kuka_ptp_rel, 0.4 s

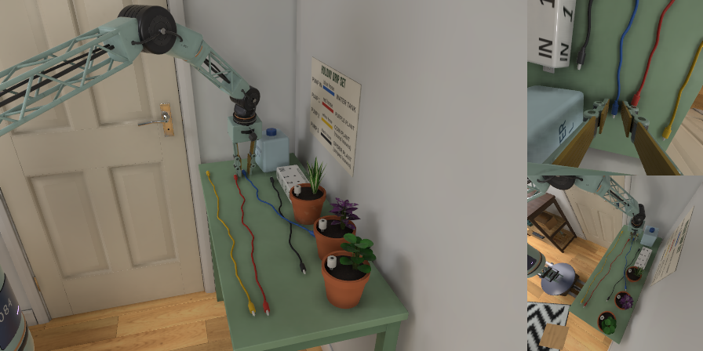R joints -39 70 61 13 44 -66, 804 701 27, -2 18 -98, -99 -12 0, 31. Torso joints 232. Camera 572 -754 776, 19 86 -47, 97 -22 -3

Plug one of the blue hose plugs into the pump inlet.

PTP_REL {A1 -0.06, A2 0.43, A3 -0.64, A4 -0.19, A5 0.43, A6 0.27}
GRIP(28.4)
